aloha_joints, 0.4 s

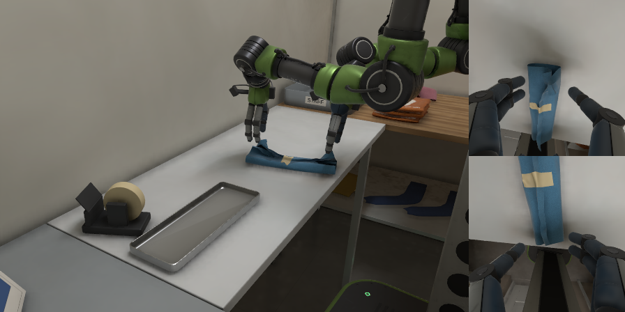R joints -54 -14 112 29 -69 122, 256 92 87, 12 4 -99, 29 -96 0, 68, tips 0 -43 145, 12 42 146, -12 42 147. L joints 0 -4 104 38 -86 109, 454 151 87, 0 0 -100, 29 -96 0, 68, tips 0 43 146, 12 -42 146, -12 -42 146. Torso joints 727. Base. Camera -139 1041 470, 56 -73 -39, -79 -61 1
[-0.006, -0.077, 1.811, 0.662, -1.506, 1.906, 0.54, 0.000, 0.043, 0.146, 0.012, -0.042, 0.146, -0.012, -0.042, 0.146, -0.950, -0.241, 1.956, 0.502, -1.208, 2.126, 0.54, 0.000, -0.043, 0.145, 0.012, 0.042, 0.146, -0.012, 0.042, 0.147, 0.727, 0.000, 0.000, 0.000]

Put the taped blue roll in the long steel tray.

[0.008, -0.085, 1.706, 0.667, -1.411, 1.842, 0.58, 0.000, 0.046, 0.146, 0.012, -0.045, 0.146, -0.012, -0.045, 0.146, -0.935, -0.241, 1.843, 0.547, -1.132, 2.025, 0.58, 0.000, -0.046, 0.145, 0.012, 0.045, 0.146, -0.012, 0.045, 0.147, 0.727, 0.000, 0.000, 0.000]
